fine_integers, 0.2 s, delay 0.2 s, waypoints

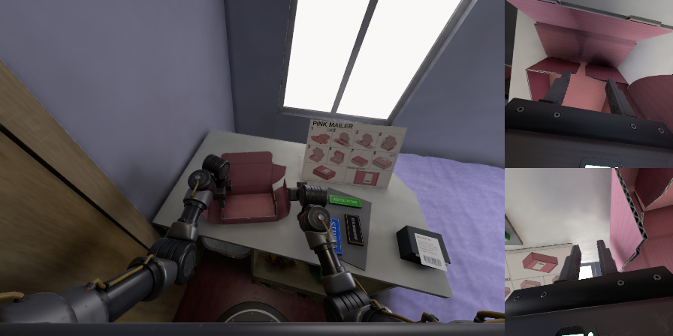R 591 -188 94, 62 3 -78, -5 100 0, 27. L 570 126 77, 2 0 -100, 100 1 2, 58. Base. Head 0 49. Camera 124 0 780, 66 0 -75, 0 -100 0
59118,-18796,9422,-661,24702,232,2746,56997,12599,7694,22053,22192,241,5802,0,0,0,4,8513

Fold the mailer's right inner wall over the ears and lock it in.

59010,-13203,12812,-784,24749,114,5611,56656,12593,6173,22147,22258,-18,6014,7,0,8,32,8501
